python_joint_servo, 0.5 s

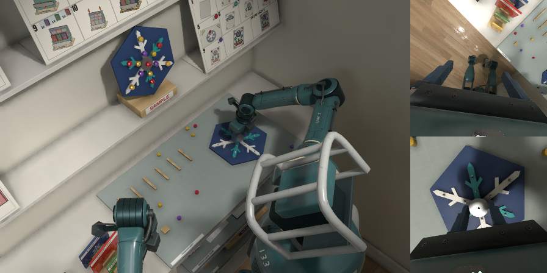R joints 51 100 -82 96 89 -51 26, 308 -591 47, 13 -7 -99, -46 -89 0, 43. L joints 112 32 -77 99 -67 110 -107, 401 115 388, 0 0 -100, 0 -100 0, 110. Torso joints 366. Base. Camera 139 481 1354, 18 -61 -77, -96 -27 -1
right.servo_j([0.895, 1.748, -1.432, 1.681, 1.561, -0.896, 0.449])
right.gripper.move(0.043)
left.servo_j([1.951, 0.559, -1.350, 1.725, -1.164, 1.920, -1.864])
left.gripper.move(0.110)
torso.move(0.366)
base.move(0.000, 0.000, 0.000)

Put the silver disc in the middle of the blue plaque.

right.servo_j([0.881, 1.731, -1.448, 1.666, 1.555, -0.866, 0.453])
right.gripper.move(0.033)
